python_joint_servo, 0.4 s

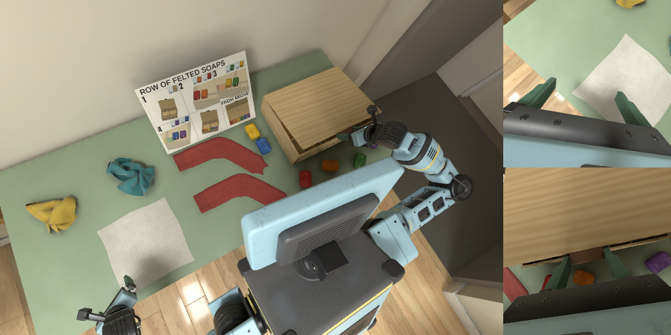R joints 129 95 -73 132 88 -85 38, 416 -428 1000, 48 -1 -88, -3 -100 -1, 60. L joints 144 123 -92 139 -107 88 -136, 306 545 937, 44 25 -86, 50 -86 0, 110. Torso joints 338. Base. Camera 268 181 1868, 21 -23 -95, -49 -87 10
right.servo_j([2.246, 1.665, -1.270, 2.302, 1.536, -1.491, 0.669])
right.gripper.move(0.060)
left.servo_j([2.505, 2.149, -1.602, 2.425, -1.866, 1.536, -2.380])
left.gripper.move(0.110)
torso.move(0.338)
base.move(0.000, 0.000, 0.000)

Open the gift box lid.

right.servo_j([2.298, 1.574, -1.154, 2.211, 1.556, -1.570, 0.660])
right.gripper.move(0.057)
